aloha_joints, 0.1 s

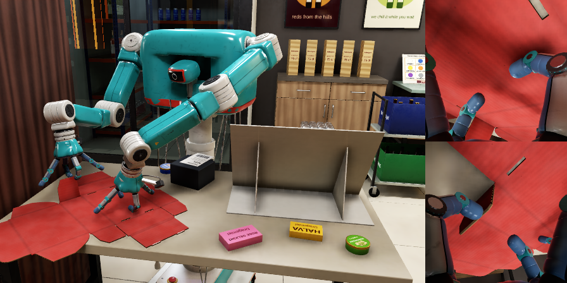R joints 38 2 1 74 16 -103 -53, 533 -178 69, 8 20 -98, 39 90 22, 42, tips 0 -27 111, 95 0 110, 0 28 111, -95 0 109. L joints 74 7 -96 36 118 -57 -81, 510 0 14, -13 -33 -94, 36 87 -35, 42, tips 0 27 111, 93 0 111, 0 -28 111, -95 0 110. Torso joints 500. Base. Camera 1286 644 535, -86 -39 -31, -42 91 1
[1.291, 0.125, -1.671, 0.624, 2.064, -0.997, -1.410, 0.33, 0.000, 0.027, 0.111, 0.093, 0.000, 0.111, 0.000, -0.028, 0.111, -0.095, 0.000, 0.110, 0.664, 0.042, 0.009, 1.294, 0.286, -1.795, -0.927, 0.33, 0.000, -0.027, 0.111, 0.095, 0.000, 0.110, 0.000, 0.028, 0.111, -0.095, 0.000, 0.109, 0.500, 0.000, 0.000, 0.000]

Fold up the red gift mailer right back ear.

[1.264, 0.103, -1.650, 0.568, 2.081, -1.008, -1.473, 0.36, 0.000, 0.031, 0.113, 0.096, 0.000, 0.108, 0.000, -0.028, 0.111, -0.097, 0.000, 0.108, 0.669, 0.043, 0.011, 1.281, 0.288, -1.788, -0.929, 0.34, 0.000, -0.028, 0.111, 0.097, 0.000, 0.109, 0.000, 0.028, 0.111, -0.097, 0.000, 0.108, 0.500, 0.000, 0.000, 0.000]
